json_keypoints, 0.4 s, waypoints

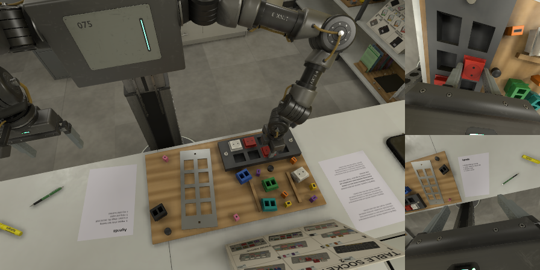R 367 -202 428, 0 0 -100, 0 -100 0, 110. L 313 467 55, 0 0 -100, 100 1 0, 44. Base. Camera 745 130 935, -54 7 -84, 20 98 -4
{"right": {"points": [366.6, -202.2, 548.3, 366.5, -137.1, 428.4, 366.6, -267.1, 428.3]}, "left": {"points": [312.7, 466.8, 174.6, 345.2, 467.5, 54.7, 280.7, 467.0, 54.5]}, "base": [0.0, 0.0, 0.000]}

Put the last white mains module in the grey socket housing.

{"right": {"points": [366.8, -202.0, 548.4, 366.8, -136.9, 428.4, 366.8, -266.9, 428.4]}, "left": {"points": [312.9, 467.1, 182.2, 350.1, 467.7, 62.2, 276.2, 467.1, 62.1]}}
